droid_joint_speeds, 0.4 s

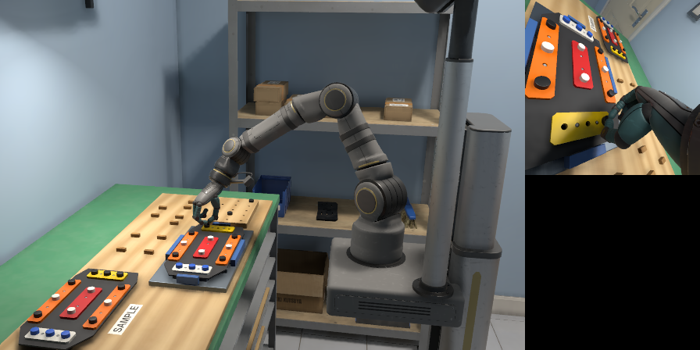R joints 42 26 32 104 30 38 -81, 515 -22 51, 0 0 -100, 72 70 0, 0, tips 15 30 91, 16 44 92, 5 37 62. Torso joints 496. Base. Camera 155 1283 608, 15 -94 -30, -99 -16 1

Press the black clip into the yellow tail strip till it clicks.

[0.00, 0.07, 0.00, 0.01, 0.00, -0.07, -0.04, 1.00, 0.000, 0.009, 0.000, 0.000, 0.000, 0.000, 0.000, 0.000, 0.000, 0.000, 0.000, 0.000, 0.000]
